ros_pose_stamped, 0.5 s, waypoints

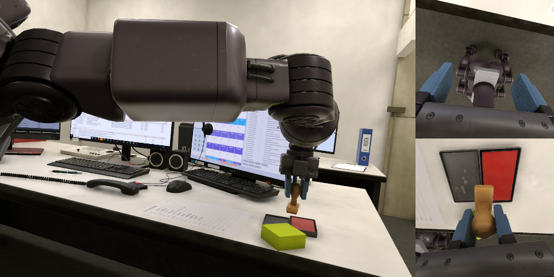R 755 -543 105, -1 0 -100, 24 -97 -1, 30. L 525 83 276, 0 0 -100, 0 -100 0, 94. Camera -80 -614 294, 92 38 -8, 38 -92 8
right_pose: {position: {x: 0.7550, y: -0.5431, z: 0.1051}, orientation: {x: -0.993, y: -0.121, z: 0.006, w: 0.003}}
right_gripper: {position: 0.0302}
left_pose: {position: {x: 0.5254, y: 0.0827, z: 0.2765}, orientation: {x: 1.000, y: -0.001, z: 0.001, w: 0.001}}
left_gripper: {position: 0.0940}

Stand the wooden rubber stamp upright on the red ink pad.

right_pose: {position: {x: 0.7657, y: -0.5628, z: 0.0961}, orientation: {x: -0.982, y: -0.190, z: 0.003, w: -0.001}}
right_gripper: {position: 0.0254}
left_pose: {position: {x: 0.5258, y: 0.0828, z: 0.2759}, orientation: {x: 1.000, y: -0.001, z: 0.001, w: 0.001}}
